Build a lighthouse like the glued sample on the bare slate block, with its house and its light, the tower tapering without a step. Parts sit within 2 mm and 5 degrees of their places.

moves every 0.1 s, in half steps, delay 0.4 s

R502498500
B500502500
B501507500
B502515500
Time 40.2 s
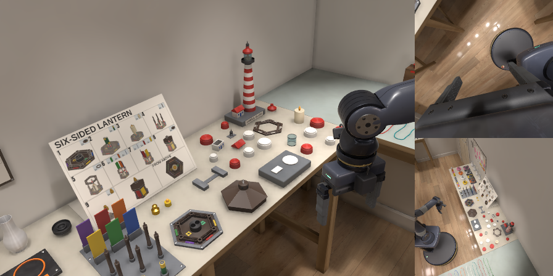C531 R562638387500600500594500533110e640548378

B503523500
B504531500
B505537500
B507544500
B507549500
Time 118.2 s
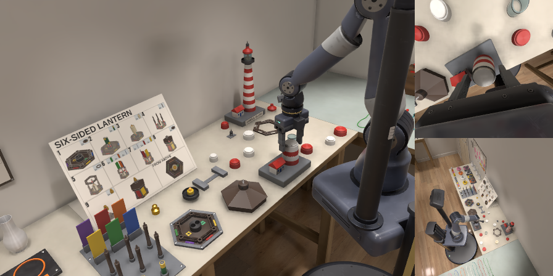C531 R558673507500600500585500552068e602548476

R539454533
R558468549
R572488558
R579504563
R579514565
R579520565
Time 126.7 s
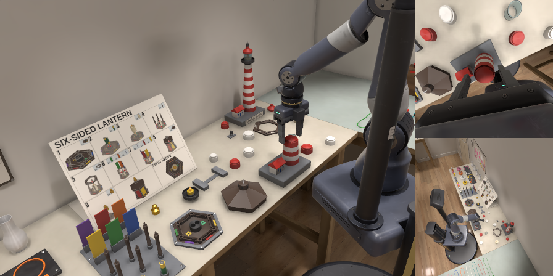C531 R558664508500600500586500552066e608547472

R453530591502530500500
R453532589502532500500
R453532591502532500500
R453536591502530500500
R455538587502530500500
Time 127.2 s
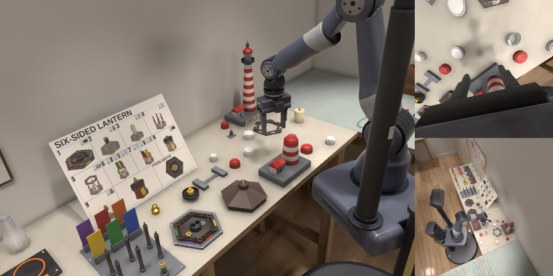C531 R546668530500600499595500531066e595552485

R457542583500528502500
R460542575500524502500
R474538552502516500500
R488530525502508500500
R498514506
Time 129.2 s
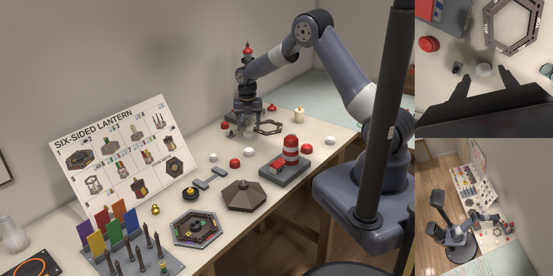C531 R528685563500600500600500492066e573575514

R502524498
R502514498
R502506498
hold
hold
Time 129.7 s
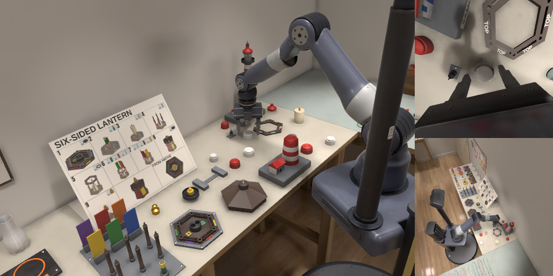C531 R528692563500600500600500492066e571578516

hold
R502498500500500500471
hold
hold
hold
hold
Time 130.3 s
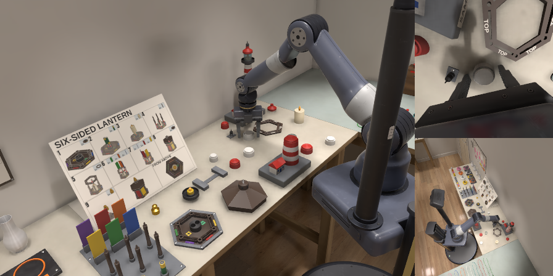C531 R528694563500600500600500492066e571579516

hold
R502488498
R502472498
R507450489500494502500
R516428473500484502500
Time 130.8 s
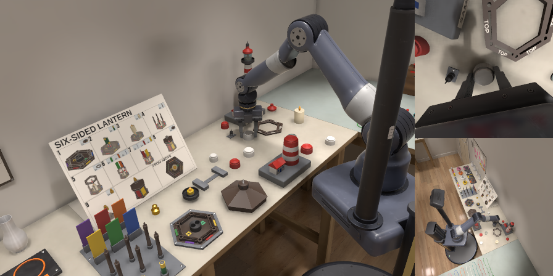C531 R528694563500600500600500492046e571579516

R528422454500476500500
R535428439500472500500
R540438429500468500500
R542444425500466500500
R544452423500466498500
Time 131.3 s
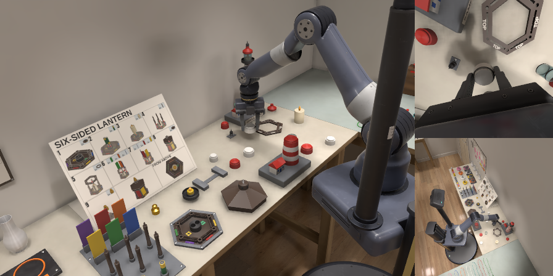C531 R530682559499600500600501500046e575572512

R545456419498466498500
R545460419498466500500
R545462419498466500500
R547462417500466500500
R547464417500466500500
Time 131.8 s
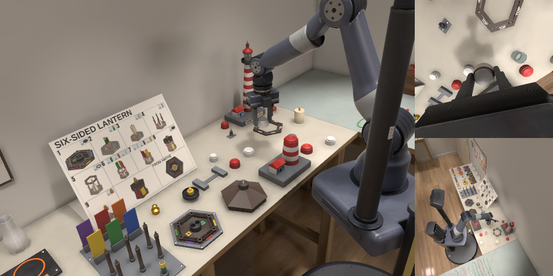C531 R541667540500600501595500531046e587557495

R545468419498470500500
R544474421498474500500
R535488437498480500500
R523504462498488500500
R509512485
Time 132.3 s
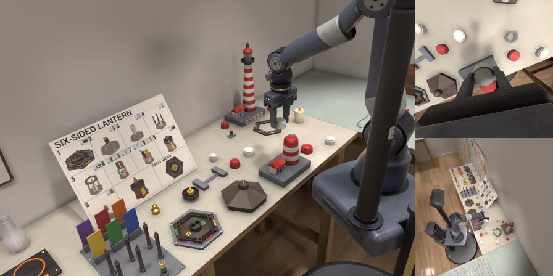C531 R552657518500600501581500559046e604548476

R504508496500498500500
hold
hold
R500498502
R500506502
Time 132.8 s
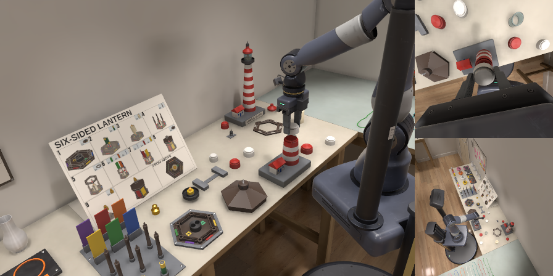C531 R559656506500600499573501569046e614546467

R500518502
R502526502
R502524500
R502520500
R502516500
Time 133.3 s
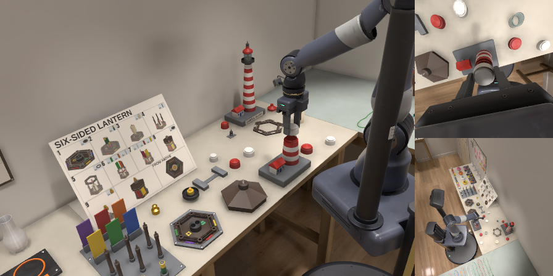C531 R559657506499600500572500569046e614546468

R502512500
R502508500
R502506500
hold
hold
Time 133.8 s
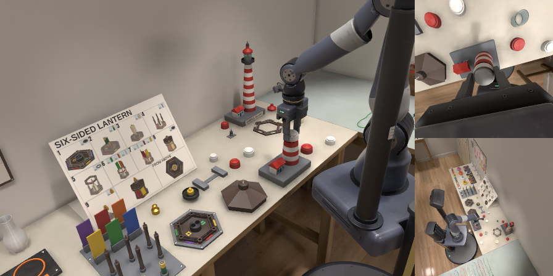C531 R559663506499600500572500569046e610547470

hold
hold
R500500502
R500502502
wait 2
R502500500
hold
